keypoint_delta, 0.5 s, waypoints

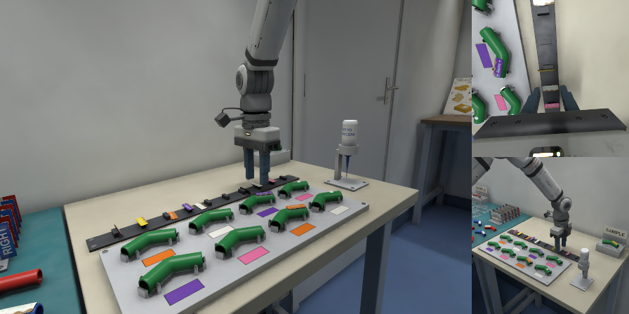R 42 200 585, 0 100 0, -60 0 80, 41. Camera 235, -1 25 97, 100 4 0

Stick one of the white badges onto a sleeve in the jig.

R500511500494500506504500494
